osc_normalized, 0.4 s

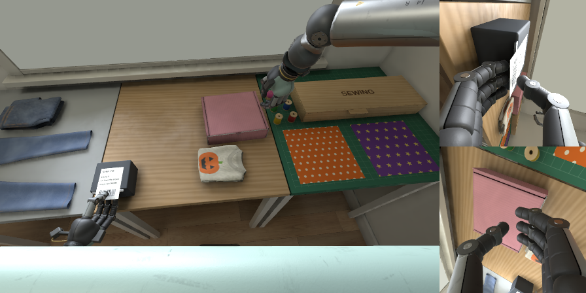R 647 -167 205, 31 17 -94, -82 -45 -35, 10, tips 0 -15 145, 23 13 146, 0 13 146, -23 13 147. L 324 364 79, 95 -9 -28, 28 -1 96, 11, tips 0 15 145, 23 -15 146, 0 -14 147, -23 -15 146. Base. Head 0 57. Camera 123 1 703, 54 0 -84, 0 -100 0

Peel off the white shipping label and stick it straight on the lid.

[0.000, 0.000, 0.000, 0.000, 0.000, 0.000, 0.84, 0.000, 0.000, 0.000, 0.000, 0.000, 0.000, 0.000, 0.000, 0.000, 0.000, 0.000, 0.000, 0.000, 0.000, 0.000, 0.000, 0.000, 0.000, 0.94, 0.000, 0.000, 0.007, 0.000, 0.001, 0.000, 0.000, 0.009, 0.002, 0.000, 0.001, 0.000, 0.000, 0.000, 0.000, 0.000, 0.000]
